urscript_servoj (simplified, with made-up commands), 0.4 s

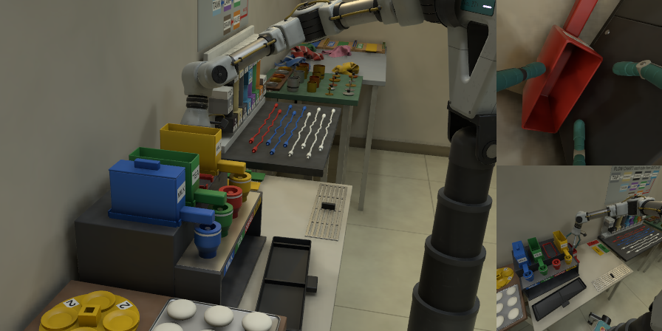R joints 65 54 -86 84 92 -58 -46, 618 -321 119, 11 32 -94, 32 88 34, 91, tips 0 -52 199, 45 26 199, -45 26 199. Torso joints 461. Base. Camera 765 1079 742, -20 -91 -37, -98 20 3
servoj([1.1355, 0.9496, -1.4962, 1.4582, 1.6010, -1.0050, -0.7960])
rq_move(122)
set_thumb([0.000, -0.052, 0.199])
set_index([0.045, 0.026, 0.199])
set_middle([-0.045, 0.026, 0.199])
set_torso([0.461])
set_base([0.000, 0.000, 0.0000])

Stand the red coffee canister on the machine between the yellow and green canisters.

servoj([1.1160, 0.9316, -1.4969, 1.4282, 1.5981, -0.9874, -0.8109])
rq_move(121)
set_base([0.000, 0.000, 0.0001])
